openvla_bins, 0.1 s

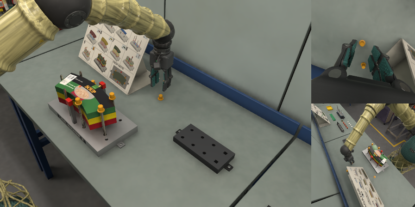R 21 -86 1171, -2 76 65, -85 -35 39, 43. Base. Camera 784, 1 -76 -65

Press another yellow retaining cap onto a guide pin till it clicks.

129 133 135 128 128 128 98 128 128 128
